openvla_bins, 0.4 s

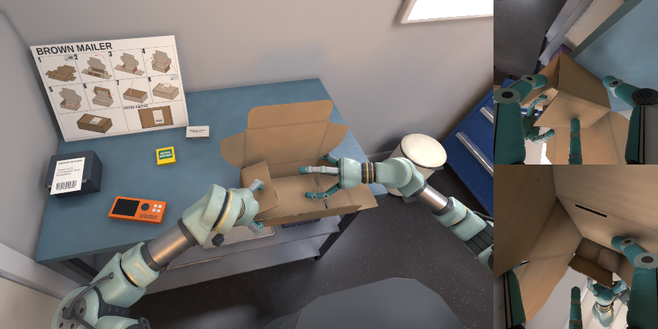R 184 29 827, -93 3 36, -21 75 -62, 120, tips 0 -68 147, 59 34 147, -59 34 147. L 6 111 740, 25 12 96, -97 2 25, 97, tips 0 55 147, 50 -28 147, -49 -29 147. Base. Camera 1544, 4 -59 -81

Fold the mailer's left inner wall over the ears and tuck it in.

129 128 128 128 128 128 254 128 128 128 128 128 128 128 128 128 131 126 130 98 100 149 168 128 128 128 127 128 128 128 129 128 128 128 128
